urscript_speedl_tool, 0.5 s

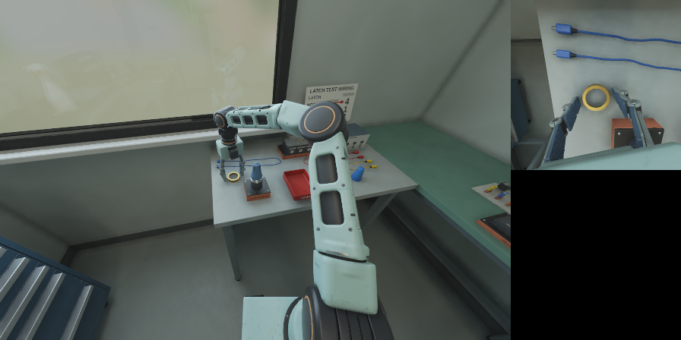R -103 552 569, 0 100 0, 89 0 45, 73. Camera 1438, 0 68 74, 100 0 0

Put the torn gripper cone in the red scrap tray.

speedl(in_tool([0.000, -0.001, -0.184, 0.00, 0.00, 0.08]), a=5)
rq_move(120)
